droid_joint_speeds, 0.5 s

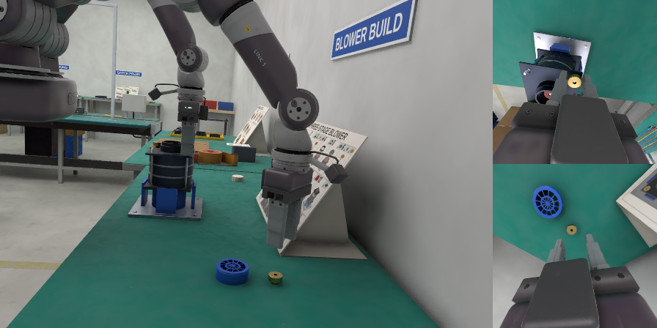R joints 27 59 22 60 -1 39 -153, 501 -417 87, -1 0 -100, 81 58 -1, 43. L joints -33 33 29 86 0 33 15, 414 -41 175, 0 0 -100, -31 -95 0, 31. Torso joints 805. Base. Camera 188 -964 326, 38 91 -18, 92 -37 9

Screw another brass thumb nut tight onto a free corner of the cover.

[0.00, 0.00, 0.00, 0.00, 0.00, 0.00, 0.00, 0.54, 0.00, 0.00, 0.01, -0.01, 0.00, 0.00, 2.24, 0.67, 0.000, 0.000, 0.000, 0.000]
